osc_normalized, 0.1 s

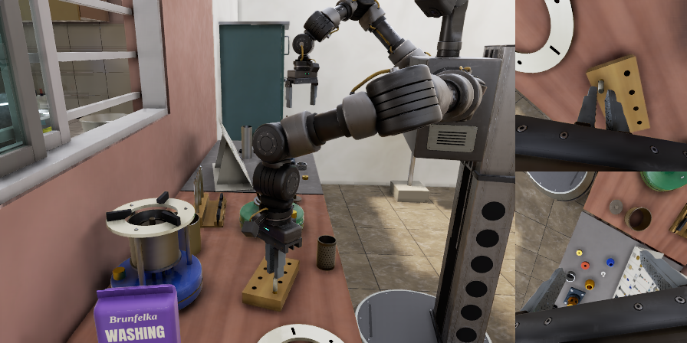R 500 -133 353, 0 0 -100, 62 78 0, 110. L 442 570 87, 0 0 -100, 80 -60 0, 14. Base. Camera 300 1251 542, 24 -92 -31, -97 -26 0

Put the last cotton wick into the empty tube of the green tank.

[0.000, 0.000, 0.000, 0.000, 0.000, 0.000, -1.00, -0.001, -0.002, -0.037, 0.000, 0.000, 0.000, 0.75, 0.000, 0.000, 0.000]
